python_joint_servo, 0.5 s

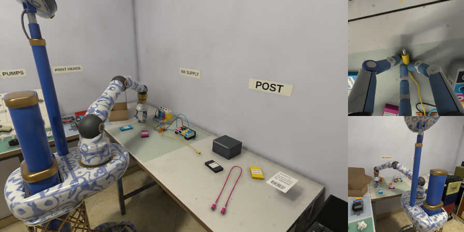R joints -41 60 -6 55 10 66 73, 529 398 14, -5 5 -100, 77 -63 -7, 8, tips 0 -21 147, 2 10 143, -5 -1 144. Torso joints 523. Base. Camera -145 -893 602, 57 74 -36, 79 -61 0
arm.servo_j([-0.720, 1.050, -0.098, 0.960, 0.171, 1.152, 1.282])
arm.gripper.move(0.008)
arm.move_thumb(0.000, -0.021, 0.147)
arm.move_index(0.002, 0.010, 0.143)
arm.move_middle(-0.005, -0.001, 0.144)
torso.move(0.523)
base.move(0.000, 0.000, 0.000)

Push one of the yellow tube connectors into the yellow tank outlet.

arm.servo_j([-0.720, 1.052, -0.098, 0.960, 0.171, 1.150, 1.280])
arm.gripper.move(0.016)
arm.move_index(0.013, 0.016, 0.143)
arm.move_middle(-0.018, 0.005, 0.146)
